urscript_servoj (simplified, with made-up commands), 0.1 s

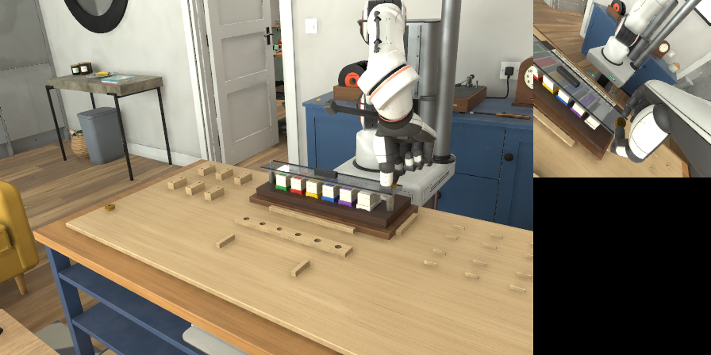R joints -26 32 73 -44 142 142, 496 238 944, 0 1 -100, -99 -17 0, 13, tips 25 43 155, 24 91 156, 9 62 103, -14 58 90, -31 57 81. Torso joints 407. Base. Camera 1372 618 1358, -71 -60 -37, -62 78 -7
servoj([-0.4588, 0.5588, 1.2758, -0.7759, 2.4781, 2.4709])
rq_move(231)
set_thumb([0.025, 0.043, 0.155])
set_index([0.024, 0.091, 0.156])
set_middle([0.009, 0.062, 0.103])
set_ring([-0.014, 0.058, 0.090])
set_little([-0.031, 0.057, 0.081])
set_torso([0.407])
set_base([0.000, 0.000, 0.0000])

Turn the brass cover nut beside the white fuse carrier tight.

servoj([-0.5514, 0.5575, 1.2799, -1.0366, 2.5425, 2.0979])
rq_move(232)
set_middle([0.009, 0.062, 0.105])
set_ring([-0.014, 0.058, 0.093])
set_little([-0.031, 0.057, 0.083])
set_base([0.000, 0.000, -0.0001])
